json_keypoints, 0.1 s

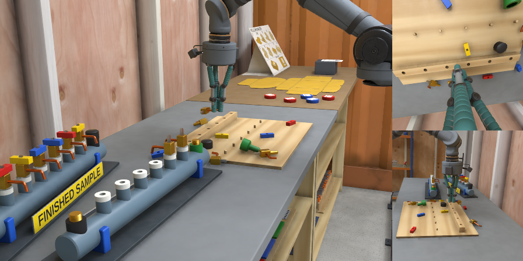R 671 -86 93, 6 -1 -100, -59 81 -4, 8. Base. Camera 178 1186 397, 39 -88 -27, -92 -40 -2
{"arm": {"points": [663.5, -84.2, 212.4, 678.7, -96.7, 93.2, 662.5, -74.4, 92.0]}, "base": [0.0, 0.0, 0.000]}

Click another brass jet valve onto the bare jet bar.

{"arm": {"points": [622.1, -109.3, 212.3, 635.6, -120.5, 93.2, 624.9, -103.6, 92.1]}}
